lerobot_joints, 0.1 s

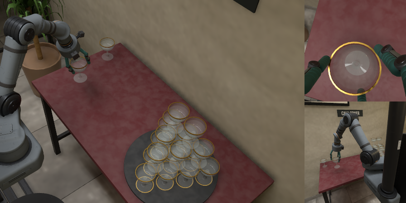R joints -67 46 27 103 -6 34 135, 559 313 211, 32 14 -94, 79 -59 18, 91. Torso joints 713. Base. Camera -74 -862 1416, 48 46 -75, 76 -65 8
{"j1.pos": -66.6, "j2.pos": 46.2, "j3.pos": 27.1, "j4.pos": 102.6, "j5.pos": -6.3, "j6.pos": 34.3, "j7.pos": 134.9, "grip.pos": 71, "t1.pos": 712.5, "forward.pos": 0.0, "left.pos": 0.0, "turn_left.pos": 0.0}

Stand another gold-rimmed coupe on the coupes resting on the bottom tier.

{"j1.pos": -63.2, "j2.pos": 49.5, "j3.pos": 21.4, "j4.pos": 108.0, "j5.pos": -4.2, "j6.pos": 35.4, "j7.pos": 128.5, "grip.pos": 60, "t1.pos": 712.6, "forward.pos": 0.0, "left.pos": 0.2, "turn_left.pos": 0.0}
